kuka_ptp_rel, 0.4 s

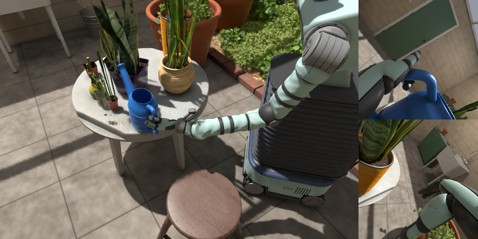R joints 61 100 -14 105 116 -92 58, 562 -394 961, 0 0 -100, 100 0 0, 81, tips 13 -10 103, 18 89 104, 3 90 105. L joints 35 -3 34 78 134 -22 -26, 674 330 685, 84 -46 30, -50 -86 9, 0, tips 54 -81 67, 19 -46 70, 4 -46 72. Torso joints 82. Camera 385 978 1366, 18 -67 -72, -97 -25 -1

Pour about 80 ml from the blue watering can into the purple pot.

R: PTP_REL {A1 -0.26, A2 0.21, A3 0.14, A4 0.05, A5 0.06, A6 0.25, A7 -0.12}
L: PTP_REL {A1 -1.85, A2 1.60, A3 -3.83, A4 3.66, A5 -2.33, A6 6.33, A7 2.98}
L: SET_thumb({thumb_x -1.9, thumb_y -0.2, thumb_z -0.5})
L: SET_middle({middle_x 0.0, middle_y 0.6, middle_z -1.1})
